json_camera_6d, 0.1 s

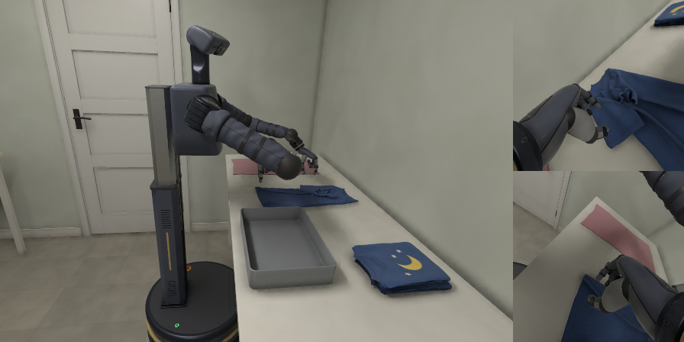R 19 34 1347, -9 93 35, -6 -35 93, 20, tips 15 23 124, 15 72 125, 6 44 74, -10 40 66, -21 39 60. L 282 7 1439, -1 99 13, -97 -4 26, 22, tips 15 -21 124, 15 -73 125, 7 -44 74, -10 -40 66, -22 -39 59. Base. Camera 592, 4 -94 -35
{"right": {"position": [0.019, 0.034, 1.347], "rotation": [-0.995, -0.063, -0.082, -0.055, -0.353, 0.934], "gripper": 0.020, "thumb": [0.015, 0.023, 0.124], "index": [0.015, 0.072, 0.125], "middle": [0.006, 0.044, 0.074], "ring": [-0.010, 0.040, 0.066], "little": [-0.021, 0.039, 0.060]}, "left": {"position": [0.282, 0.007, 1.439], "rotation": [-0.261, 0.123, -0.957, -0.965, -0.044, 0.258], "gripper": 0.022, "thumb": [0.015, -0.021, 0.124], "index": [0.015, -0.073, 0.125], "middle": [0.007, -0.044, 0.074], "ring": [-0.010, -0.040, 0.066], "little": [-0.022, -0.039, 0.059]}, "base": [0.000, 0.000, 0.000]}

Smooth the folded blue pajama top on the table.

{"right": {"position": [0.017, 0.035, 1.356], "rotation": [-0.995, -0.063, -0.082, -0.055, -0.353, 0.934], "gripper": 0.020, "thumb": [0.015, 0.023, 0.124], "index": [0.015, 0.071, 0.125], "middle": [0.006, 0.044, 0.073], "ring": [-0.010, 0.040, 0.065], "little": [-0.021, 0.039, 0.060]}, "left": {"position": [0.282, 0.009, 1.443], "rotation": [-0.238, 0.105, -0.966, -0.971, -0.038, 0.236], "gripper": 0.022, "thumb": [0.015, -0.020, 0.124], "index": [0.015, -0.073, 0.125], "middle": [0.007, -0.044, 0.074], "ring": [-0.010, -0.040, 0.066], "little": [-0.021, -0.040, 0.058]}, "base": [0.000, 0.000, 0.000]}
